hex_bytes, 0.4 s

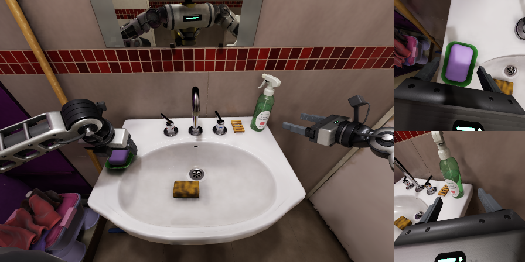R 329 328 414, -48 34 81, 86 0 51, 84. L -254 393 341, -8 93 37, 100 7 4, 89. Base. Head 17 42. Camera 1277, 0 67 74, 100 0 0

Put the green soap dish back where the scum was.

8008008008008008003B77B580E8C78008008002FF800800800800800
